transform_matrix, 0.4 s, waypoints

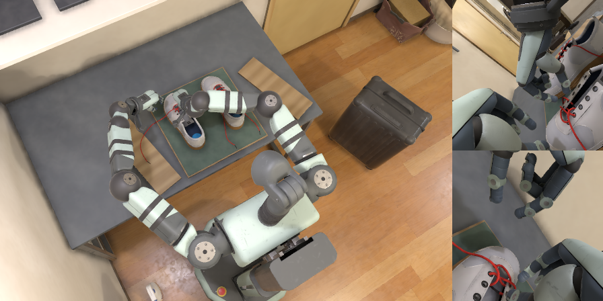R 614 4 884, 8 -8 -99, 100 5 8, 6, tips 13 26 104, 13 52 105, 5 37 62, -8 34 55. L 639 88 918, 6 -29 -95, -29 91 -30, 9, tips 13 -24 104, 13 -55 105, 6 -37 62, -8 -34 55. Base. Camera -30 280 2260, 27 -23 -94, -51 -86 6
right matrix: -0.042 0.996 0.084 0.614 0.996 0.048 -0.076 0.004 -0.080 0.080 -0.994 0.884; gripper: 0.006; thumb: 0.013 0.026 0.104; index: 0.013 0.052 0.105; middle: 0.005 0.037 0.062; ring: -0.008 0.034 0.055
left matrix: -0.954 -0.293 0.056 0.639 -0.297 0.909 -0.292 0.088 0.035 -0.295 -0.955 0.918; gripper: 0.009; thumb: 0.013 -0.024 0.104; index: 0.013 -0.055 0.105; middle: 0.006 -0.037 0.062; ring: -0.008 -0.034 0.055
base: 0.000 0.000 0.000

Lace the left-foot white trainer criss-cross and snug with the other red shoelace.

right matrix: -0.027 0.997 0.073 0.612 0.990 0.036 -0.139 0.009 -0.141 0.068 -0.988 0.878; thumb: 0.013 0.025 0.105; index: 0.012 0.053 0.106
left matrix: -0.954 -0.294 0.055 0.639 -0.297 0.909 -0.292 0.087 0.036 -0.295 -0.955 0.918; index: 0.013 -0.054 0.105; middle: 0.006 -0.036 0.062; ring: -0.008 -0.034 0.056
base: 0.000 -0.001 -0.001
